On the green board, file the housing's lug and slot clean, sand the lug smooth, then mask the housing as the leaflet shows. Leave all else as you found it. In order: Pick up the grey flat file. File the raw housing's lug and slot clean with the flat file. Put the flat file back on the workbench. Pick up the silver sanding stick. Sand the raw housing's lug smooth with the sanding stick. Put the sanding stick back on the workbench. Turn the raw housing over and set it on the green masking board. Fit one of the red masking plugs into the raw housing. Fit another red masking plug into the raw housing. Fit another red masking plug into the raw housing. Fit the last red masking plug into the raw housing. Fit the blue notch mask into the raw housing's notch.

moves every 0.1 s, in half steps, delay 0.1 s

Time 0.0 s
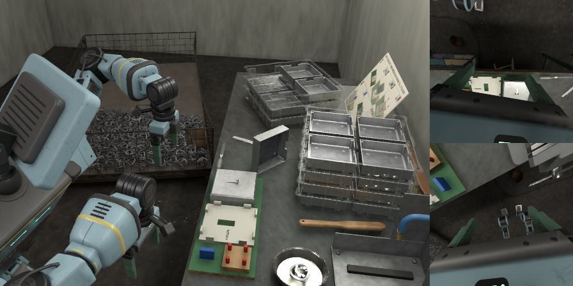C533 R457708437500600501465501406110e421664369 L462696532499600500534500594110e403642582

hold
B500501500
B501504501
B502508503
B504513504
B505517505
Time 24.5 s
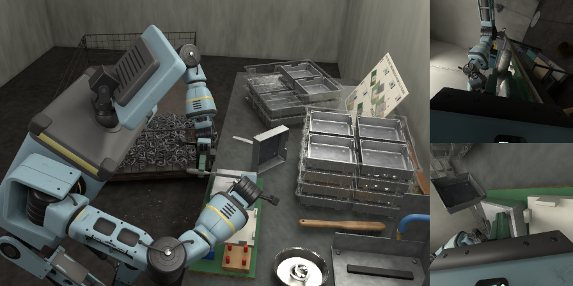C533 R530732534512561578491579440000e471709435 L489727549495507400494600508017e472661645

L500500500
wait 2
L498506506501502504500
L495512513500504506500
L490512511501504504500
L484508505
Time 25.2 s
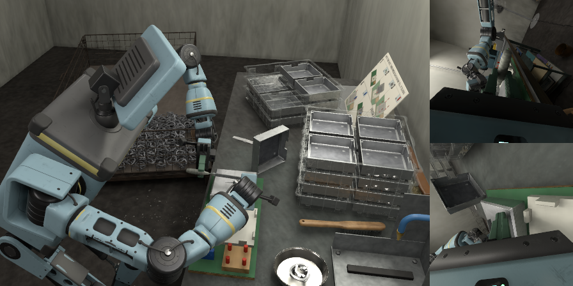C533 R530732534512561578491579440000e471709435 L488728550494507400491599508017e473661645

L483504501
L487504500
L499504497
L510504495
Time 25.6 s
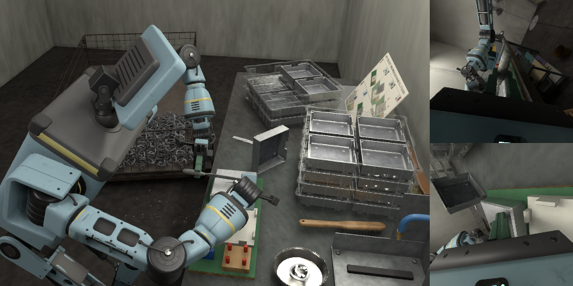C533 R530732534512561578491579440000e471709435 L485729551493507400492599508017e472662646

L519502494
L521502494
L523504495
L525506496
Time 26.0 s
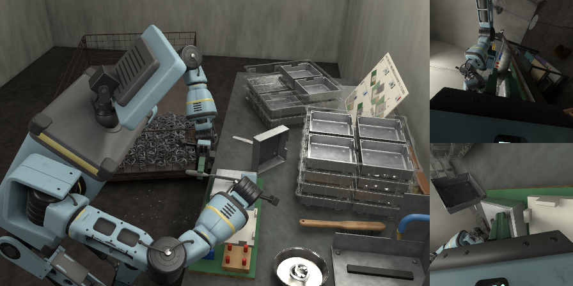C533 R530732534512561578491579440000e471709435 L488730550493508401491599508017e474662644

L527508496
L527510496
L518510498
hold
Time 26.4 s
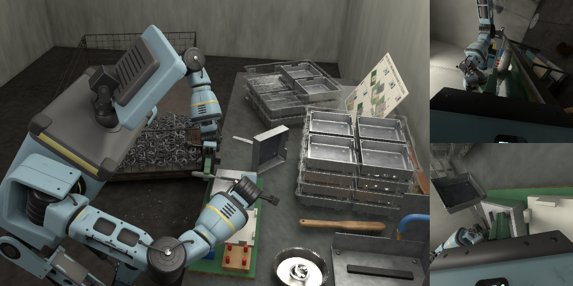C533 R530732534512561578491579439000e471709435 L494731549493507400492599507017e477663641

hold
L500504500
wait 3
L480504504
L458504507
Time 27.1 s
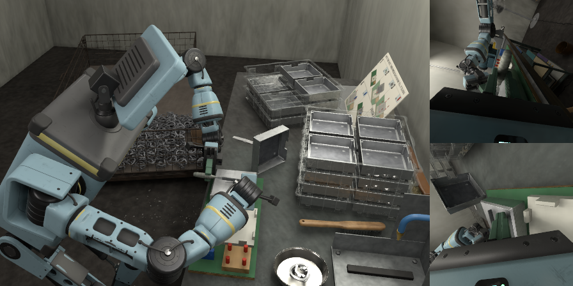C533 R530732534512561578491579440000e471709435 L495731549493507400492599507017e477663641

L446504509
L455502508
L491502501
L529502495
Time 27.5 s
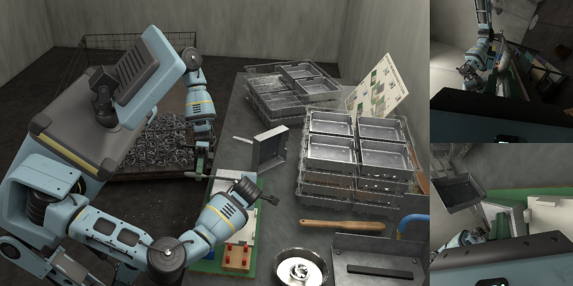C533 R530732534512561578491579439000e471709435 L485731551493507400492599508017e473664646

L549504492
L544502494
L509502499
L471502505
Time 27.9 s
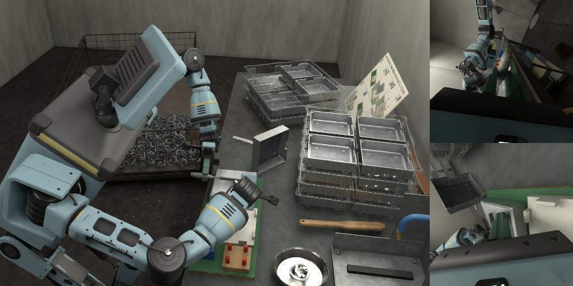C533 R530732534512561578491579440000e471709435 L493731549493507401492599508017e476664642

L451502509
L455502508
L491502501
L529502495
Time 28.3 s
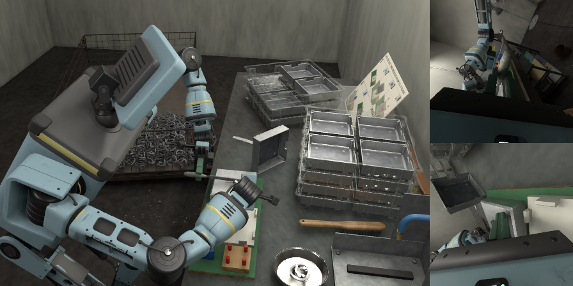C533 R530732534512561578491579439000e471709435 L485731551493507400492599508018e473664646

L549502492
L545502492
L509502499
L471502505
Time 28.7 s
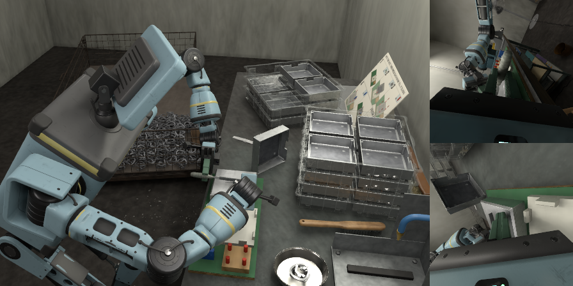C533 R530732534512561578491579440000e471709435 L493731549493507401492599508017e476664643

L451502509
L455502508
L489502501
L529502495
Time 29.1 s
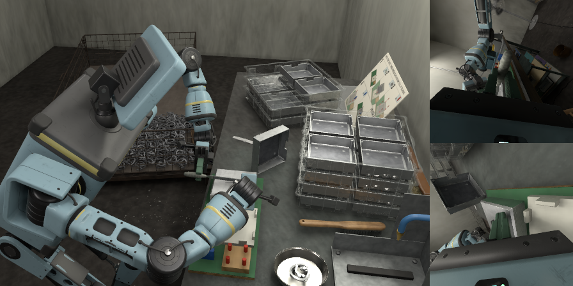C533 R530732534512561578491579439000e471709435 L485731551493507400492599508017e472664646

L549502493
L544502494
L509502499
L472502503
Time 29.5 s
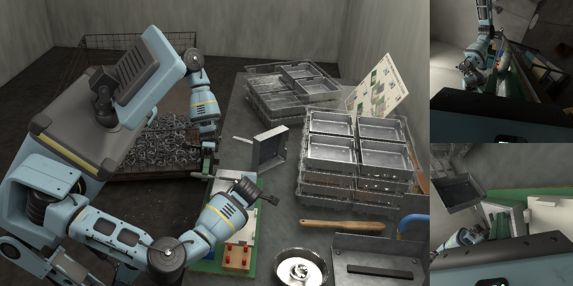C533 R530732534512561578491579440000e471709435 L493731549493507401492599508017e476664643

L451502507
L455502508
L491502501
L529502495
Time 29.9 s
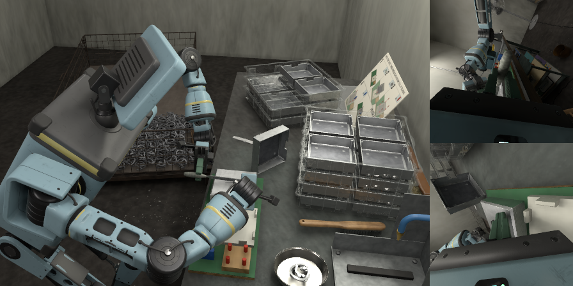C533 R530732534512561578491579439000e471709435 L485731550493507400492599508018e472665647

L549502493
L547502493
L511502498
L471502505e488498511
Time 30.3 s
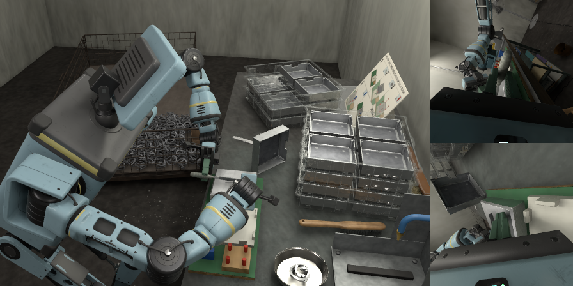C533 R530732534512561578491579440000e471709435 L493731549493507401492599508017e476664643

L451502509e478498520
L451500509e480500516
L466492505
L478484503
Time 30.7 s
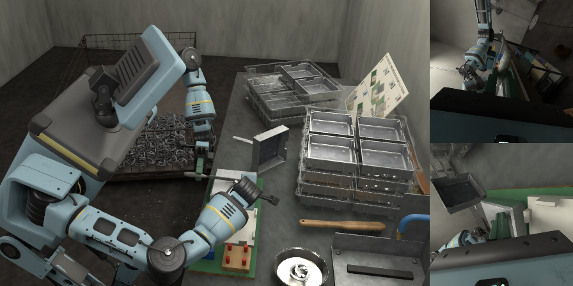C533 R530732534512561578491579439000e471709435 L485731551493507400492599508018e472664646

L469482504
L456486506
L466492505
L487496502
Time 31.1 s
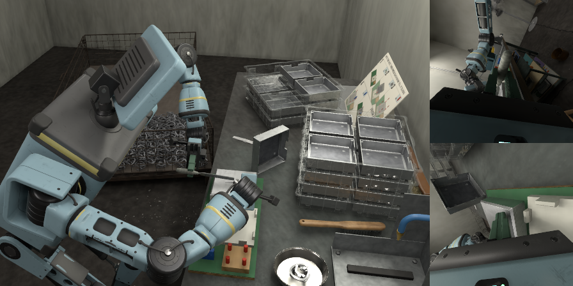C533 R530732534512561578491579440000e471709435 L478728552493508401491599508017e467662650

hold
hold
hold
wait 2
L512500515507504467500
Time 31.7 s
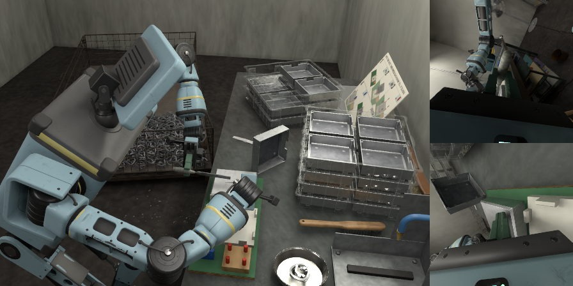C533 R530732534512561578491579440000e471709435 L476728552493507401491599508017e466661650

L522502529515508431500
L527504532521514414500
L526508530522518410500
L524510527522524410500
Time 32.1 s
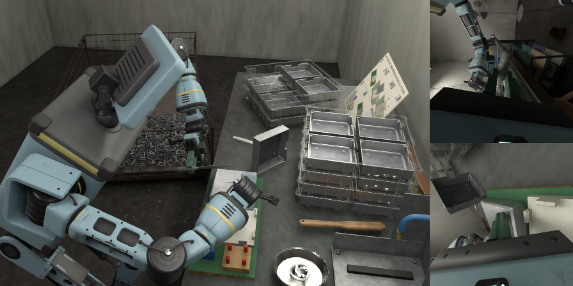C533 R530732534512561578491579439000e471709435 L480728557493520402531593517017e461657652

L522512529522528410500
L522510529523534413500
L521510526523538415500
L519510524522542417500
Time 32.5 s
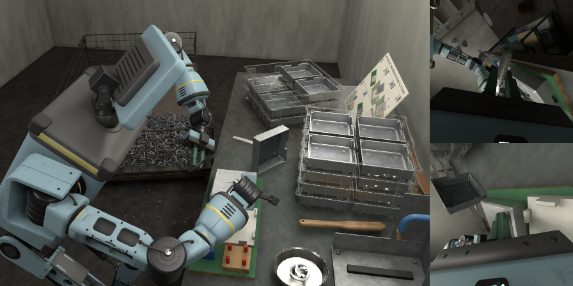C533 R530732534512561578491579439000e471709435 L485731563493543410589543514017e454650653

L519510525523546419500
L519508525524550424500
L519508525523554426500
L519508525523560427500
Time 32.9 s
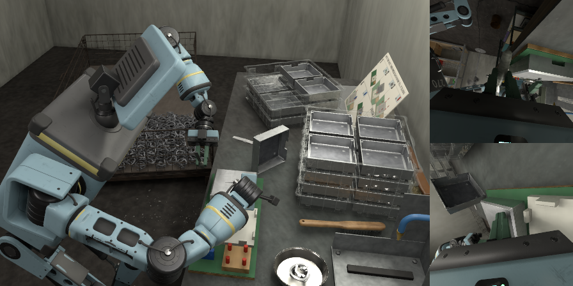C533 R530732534512561578491579439000e471709435 L489732568494559420599491487017e453646652

L519508525524562430500
L519508525524566434500
L517506525525568439500
L516508527526572443500
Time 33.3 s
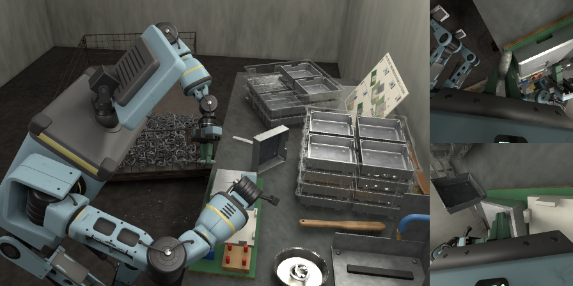C533 R530732534512561578491579440000e471709435 L493734574496577436559450436017e453640648

L518506527526574448500
L518506527525576451500e512478477
L519506525526580456500
L520506528526584460500
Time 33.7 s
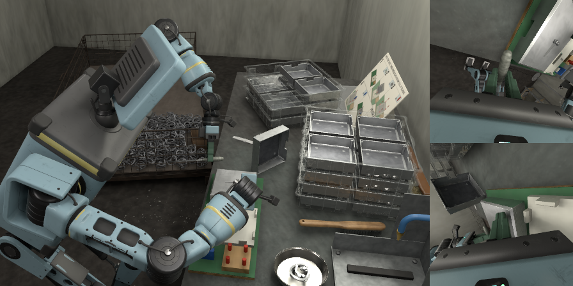C533 R530732534512561578491579439000e471709435 L496736579497587452504452413017e454637644

L519508530527584463500
L519508530526586469500
L520508528526588473500
L521512531527588477500
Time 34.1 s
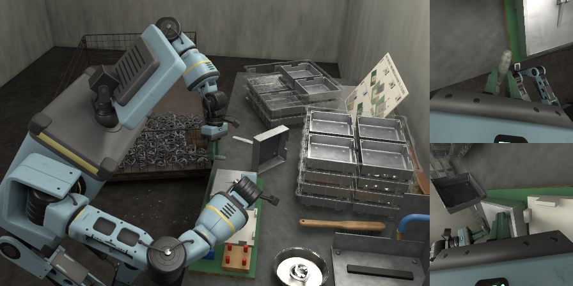C533 R530732534512561578491579439000e471709436 L500737586498596471439476425017e458635641

L519516530529588482500
L518524527529590489500e532516488
L515532524528586493500e535522489
L511538517520566496500e537520485
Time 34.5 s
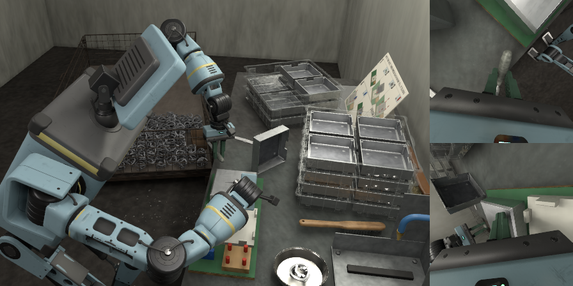C533 R530732534512561578491579440000e471709435 L505742592499600495401498485017e465638637

L506538508513542498500e532518488
L501526503506520500500e518516498
L500510500500506500517
hold
